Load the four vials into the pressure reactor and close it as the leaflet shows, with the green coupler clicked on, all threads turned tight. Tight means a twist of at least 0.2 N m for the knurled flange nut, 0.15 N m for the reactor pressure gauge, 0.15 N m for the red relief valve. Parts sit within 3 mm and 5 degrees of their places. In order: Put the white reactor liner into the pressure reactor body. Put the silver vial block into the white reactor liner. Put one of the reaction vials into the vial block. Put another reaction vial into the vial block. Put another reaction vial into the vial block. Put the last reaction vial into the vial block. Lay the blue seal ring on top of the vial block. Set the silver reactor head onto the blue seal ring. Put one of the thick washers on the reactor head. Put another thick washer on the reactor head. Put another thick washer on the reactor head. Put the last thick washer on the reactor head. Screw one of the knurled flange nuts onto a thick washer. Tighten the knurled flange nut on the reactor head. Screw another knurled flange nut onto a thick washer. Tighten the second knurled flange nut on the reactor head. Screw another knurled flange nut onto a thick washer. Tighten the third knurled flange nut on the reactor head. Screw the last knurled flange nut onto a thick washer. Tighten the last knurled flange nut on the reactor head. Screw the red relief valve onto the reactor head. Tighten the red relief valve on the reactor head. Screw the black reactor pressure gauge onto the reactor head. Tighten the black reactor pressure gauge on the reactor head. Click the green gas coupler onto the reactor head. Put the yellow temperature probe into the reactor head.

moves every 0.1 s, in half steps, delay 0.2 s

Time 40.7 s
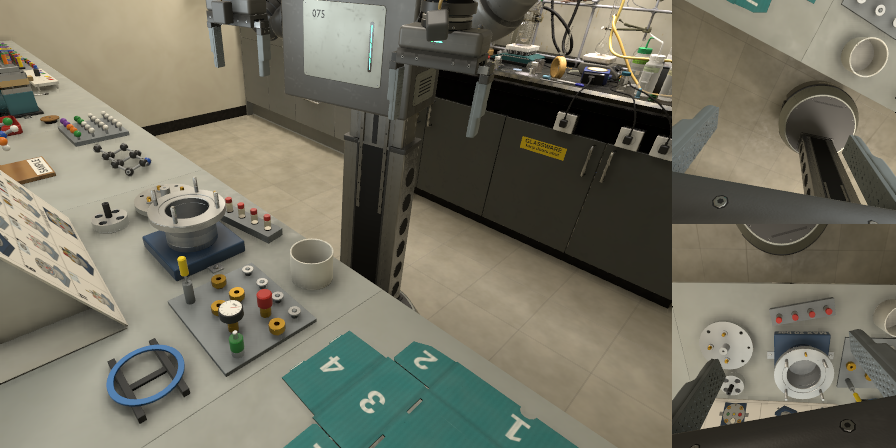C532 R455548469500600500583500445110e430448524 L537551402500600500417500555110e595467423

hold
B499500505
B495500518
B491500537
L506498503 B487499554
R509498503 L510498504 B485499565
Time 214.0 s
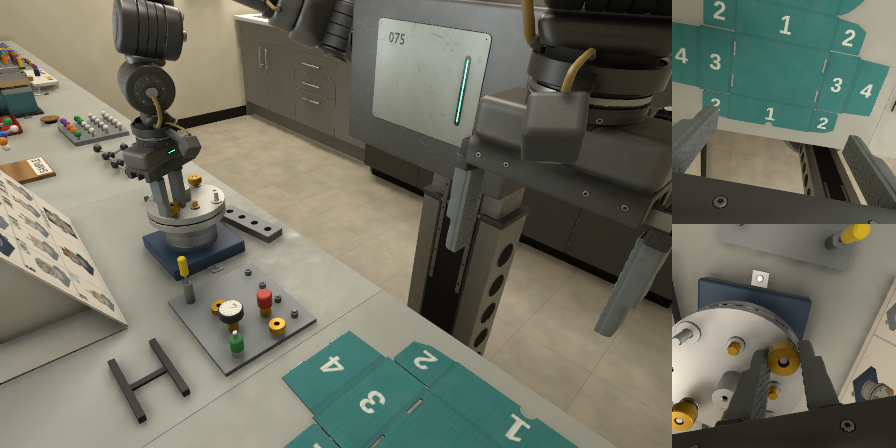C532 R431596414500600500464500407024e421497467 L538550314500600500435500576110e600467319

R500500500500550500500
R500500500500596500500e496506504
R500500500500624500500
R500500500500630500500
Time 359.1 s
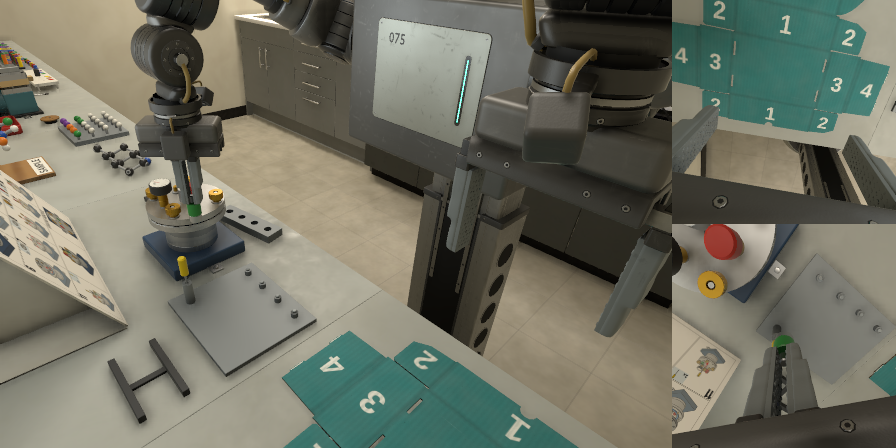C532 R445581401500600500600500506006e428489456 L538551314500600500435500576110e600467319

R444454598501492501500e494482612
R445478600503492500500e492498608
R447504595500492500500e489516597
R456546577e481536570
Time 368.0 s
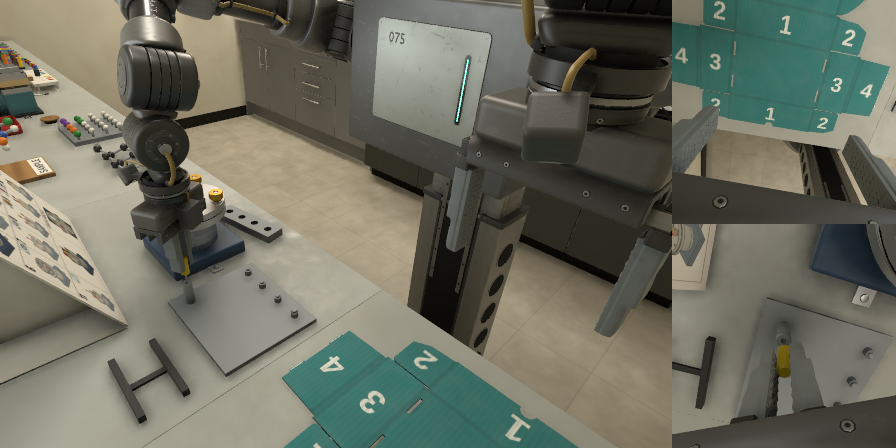C532 R441607389500600500531500595012e428505440 L538551314500600500435500576110e600467319

R499422504500498500500
R498412511501492499500
R494408527501480499500
R490410546500468500500
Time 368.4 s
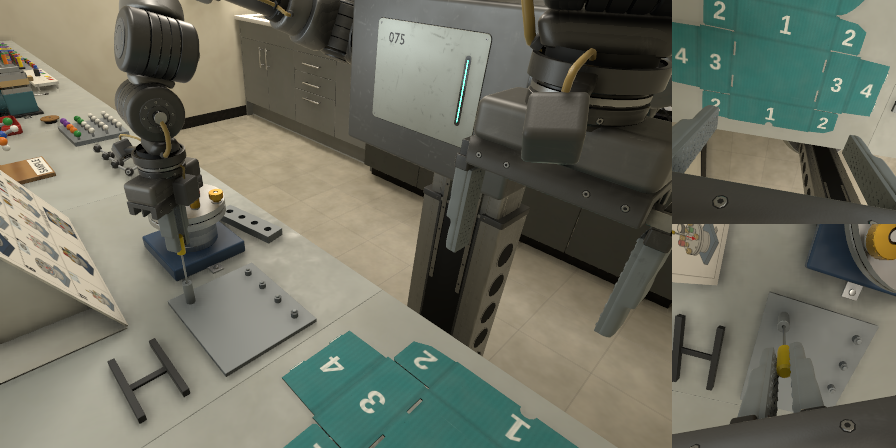C532 R441595389500600500530501595012e430496443 L538551314500600500435500576110e600467319

R482418566500456500500
R480428580500446500500e503440588
R478436589500440500500
R479436590500438500500
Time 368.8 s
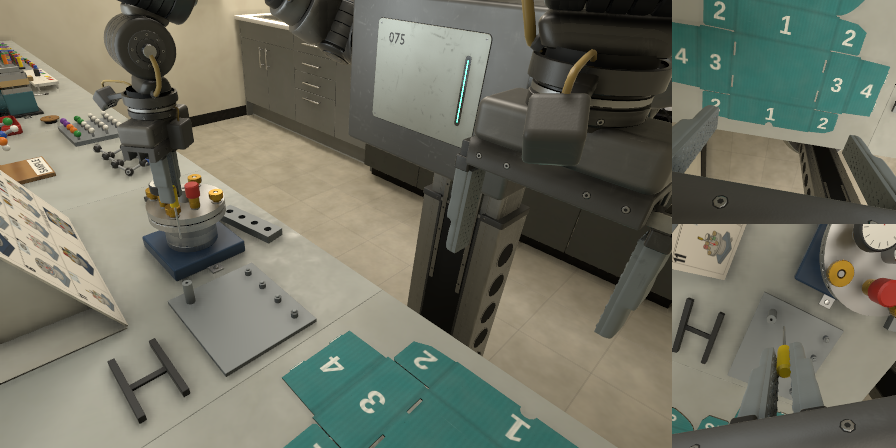C532 R438576399500600500506500600012e431481459 L538551314500600500435500576110e600467319

R479440590501438501500
R479444587501438501500
R480464580501444499500
R483490569501452499500
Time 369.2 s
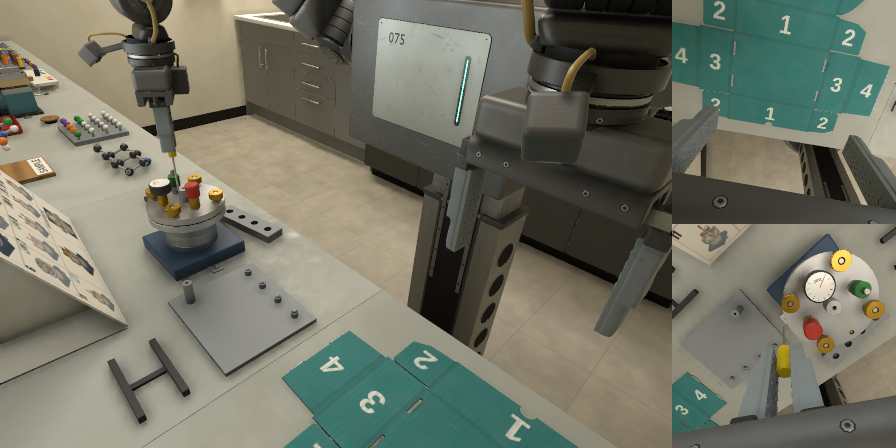C532 R434563417499600499464500593012e432473480 L538550314500600500435500576110e600467319

R487532546503468500500e477528536
R492562526501482501500e465546511
R496566507500492500500e469544495
R499548501
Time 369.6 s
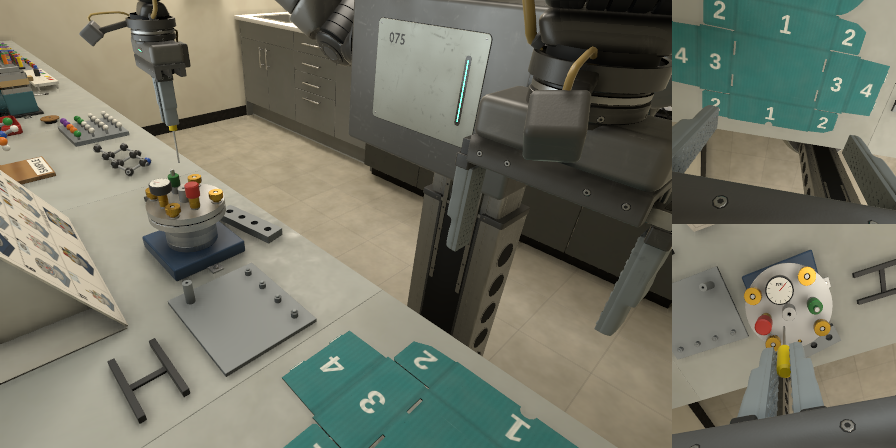C532 R431562429500600500440500580012e431474489 L538550315500600500435500576110e600467319

R500524500500500500500
hold
hold
hold
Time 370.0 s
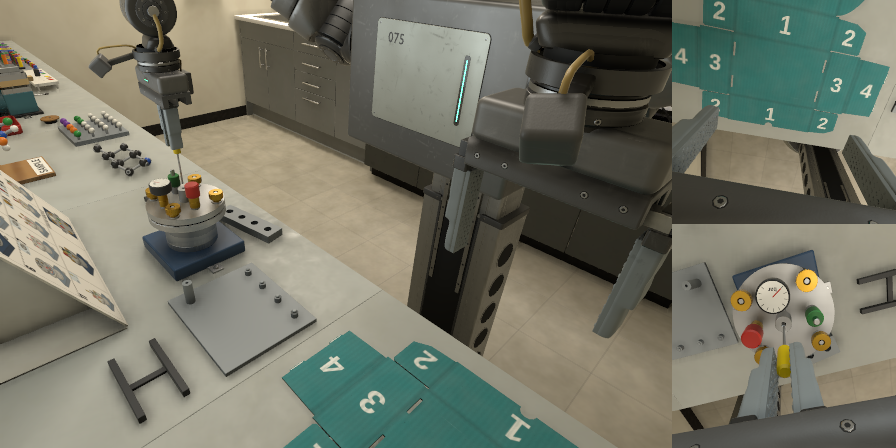C532 R431572430500600500437500578012e426481488 L538551314500600500435500576110e600467319

hold
R501508499
R501514499
R503518500
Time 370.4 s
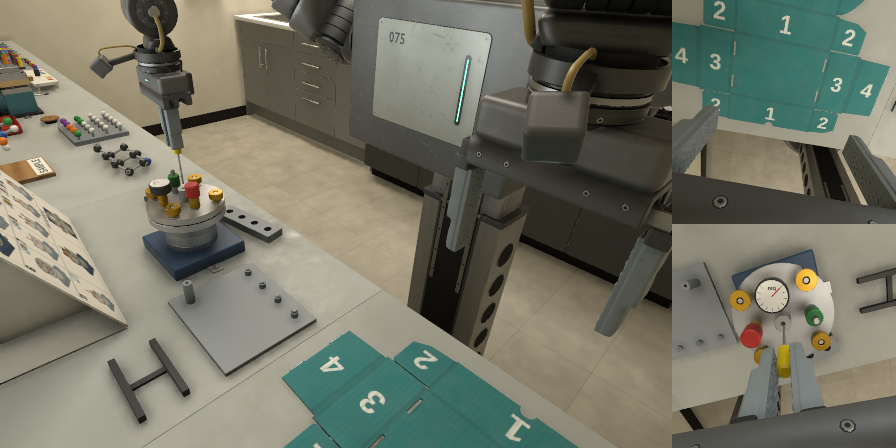C532 R431572430500600500437500578012e426481488 L538551314500600500435500576110e600467319

R500514500
hold
hold
R500500500
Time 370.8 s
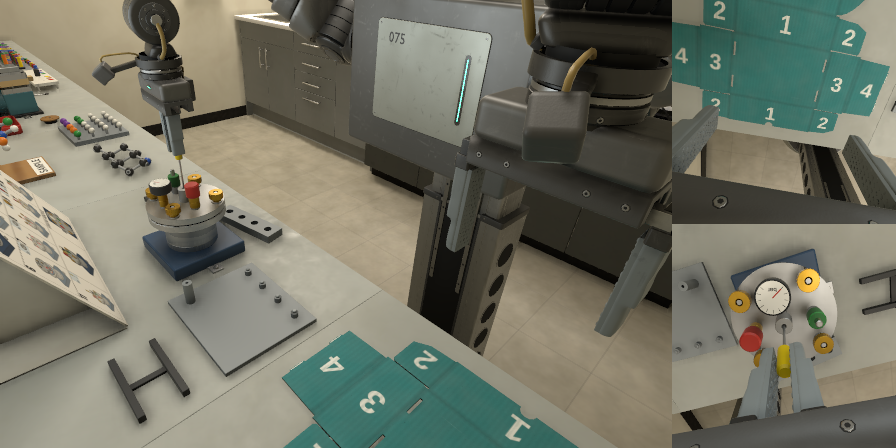C532 R431575429500600500437500578012e425483487 L538550314500600500435500576110e600467319

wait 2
R500510500
R501522501
R501538501e483532492
R500548500e476546491
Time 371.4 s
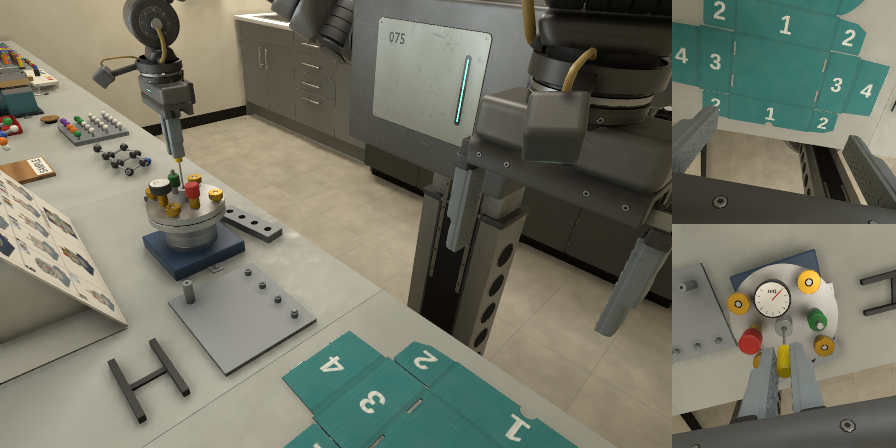C532 R431577429500600500437500578012e425483487 L538550314500600500435500576110e600467319

R500552500
R499544501
R501532501
R501520501
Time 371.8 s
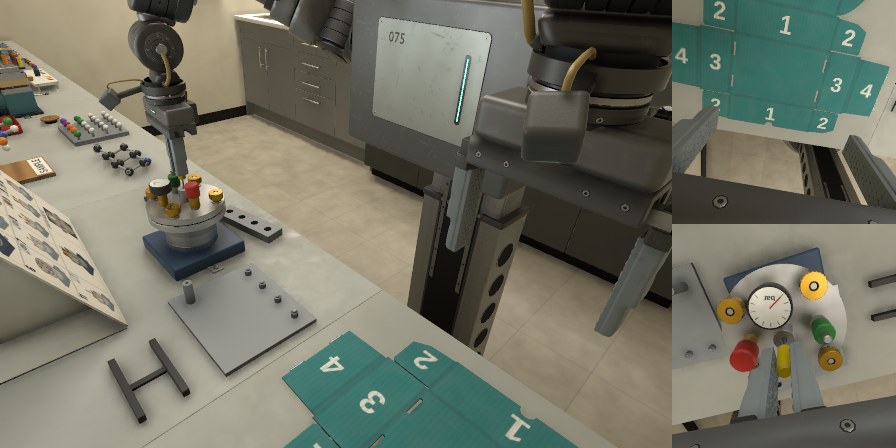C532 R431586429500600500437500578012e421491485 L538550314500600500435500576110e600467319

hold
hold
hold
hold
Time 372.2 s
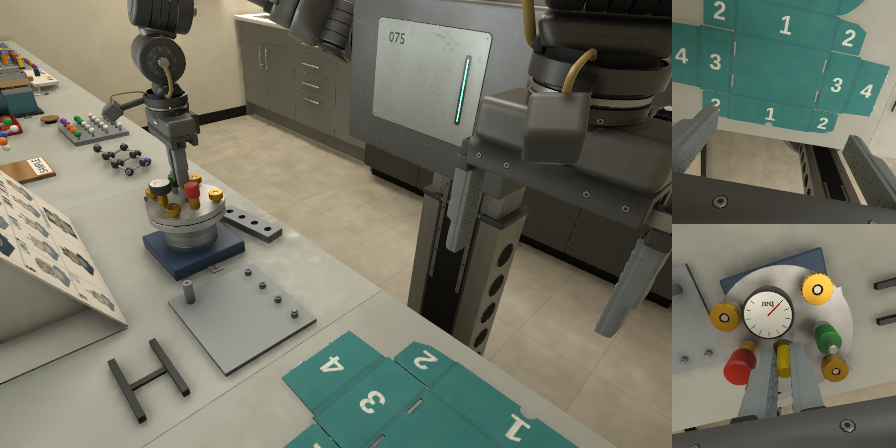C532 R431590429500600500437500578012e420494484 L538551314500600500435500576110e600467319

R501500501500500500507
hold
hold
hold
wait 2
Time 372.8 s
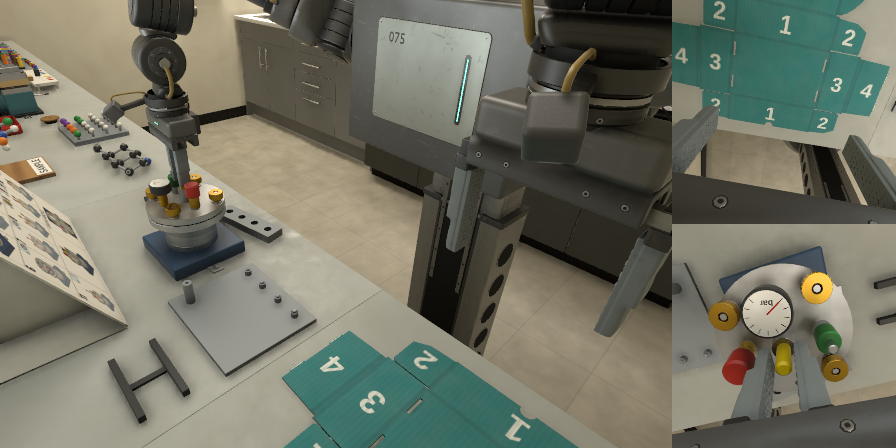C532 R431590430500600500437500578019e420494484 L538550314500600500435500576110e600467319

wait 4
R500484500
R500464500500500500540
R501434499500500500540
R501412501500500500540
R501396499500500500537e535438521
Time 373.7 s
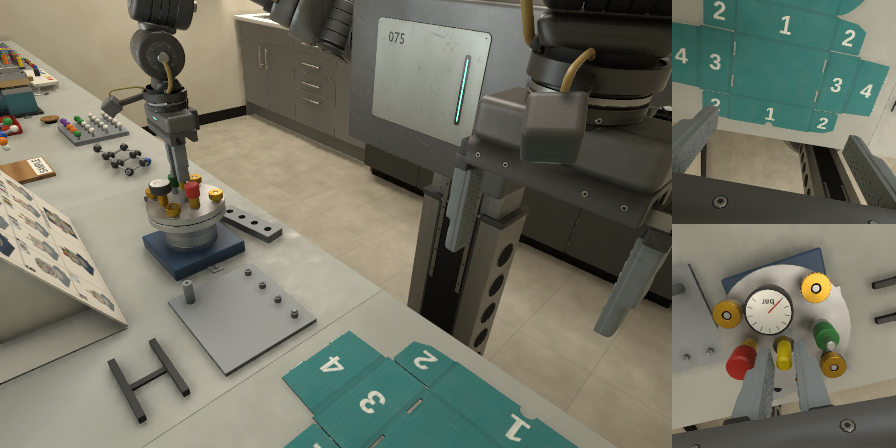C532 R431586429500600500437500578019e420492485 L538551314500600500435500576110e600467319

R500398500
R500418500
R500446500
R500476500
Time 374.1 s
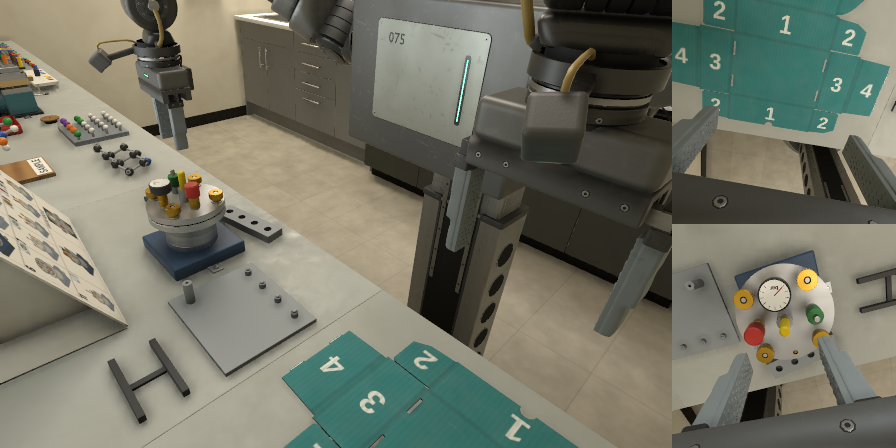C532 R431565429500600499437500578060e428479490 L538550314500600500435500576110e600467319

hold
hold
hold
hold
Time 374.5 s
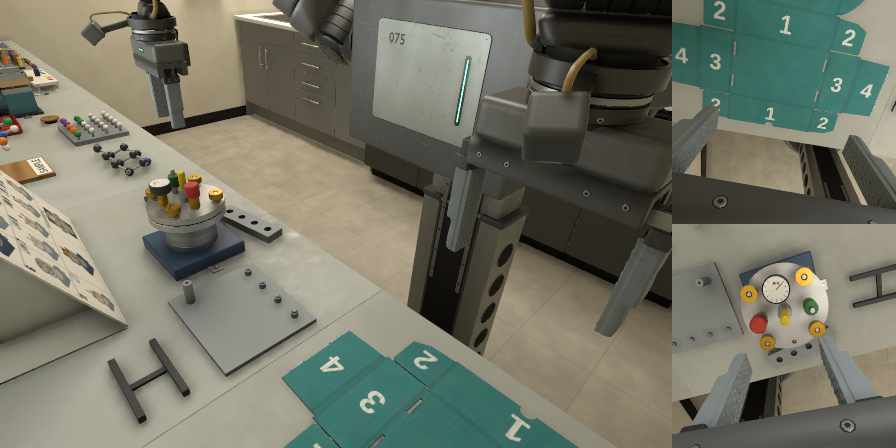C532 R431561429500600500437500578060e429478490 L538550314500600500435500576110e600467319

hold
hold
hold
hold
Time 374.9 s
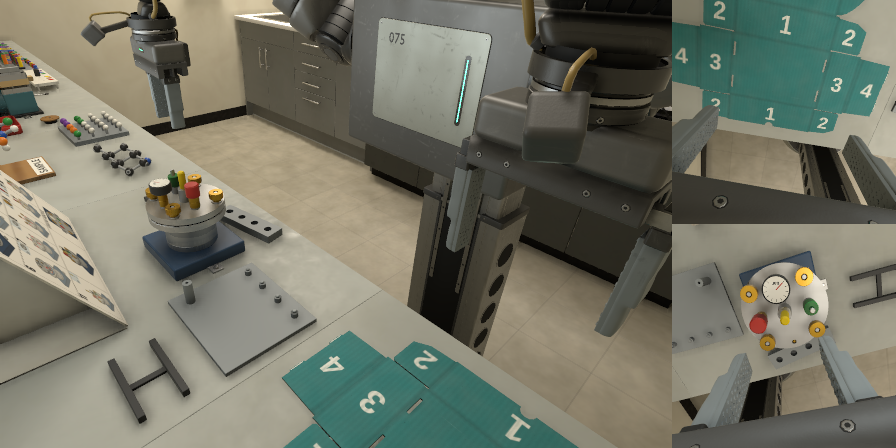C532 R431561429500600500437500578060e429478490 L538550314500600500435500576110e600467319

hold
hold
hold
hold
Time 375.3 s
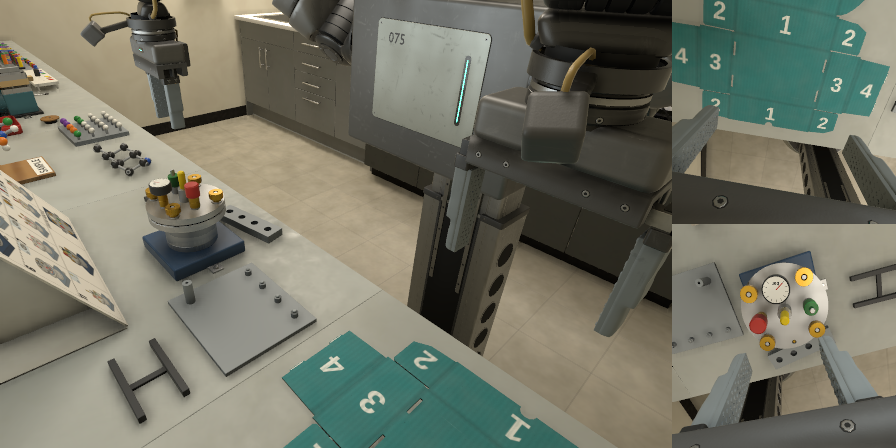C532 R431561429500600500437500578060e429478490 L538550314500600500435500576110e600467319

done
